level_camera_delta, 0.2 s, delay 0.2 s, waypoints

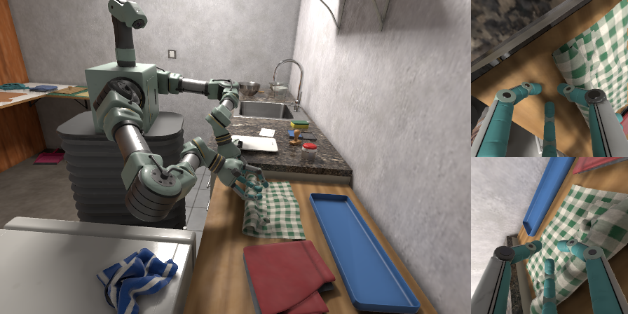R 106 435 712, 87 48 -6, -48 87 3, 30, tips 0 -23 147, 20 12 146, -20 12 146. L 30 486 857, 33 93 -18, 94 -34 -4, 30, tips 0 23 147, 20 -11 147, -20 -12 147. Base. Camera 512, 2 41 91, 100 -6 0

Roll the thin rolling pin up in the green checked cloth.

R491500518498500466501i500500500m499500500 L500499500500500500499t500500500i500500500m499500500 B501500500
